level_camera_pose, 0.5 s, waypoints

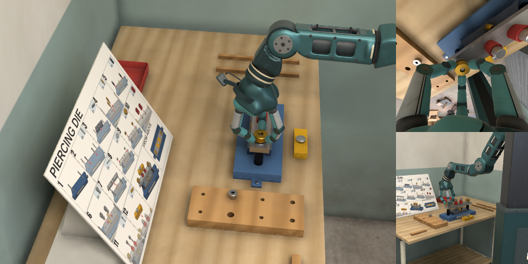R 143 935 1072, 16 99 5, 93 -17 33, 28, tips 0 -22 152, 20 12 152, -18 10 152. Base. Camera 1849, 0 66 76, 100 0 0
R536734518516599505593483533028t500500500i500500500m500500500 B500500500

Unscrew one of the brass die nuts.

R536734518514598511577482561011t500513494i482490490m516491491
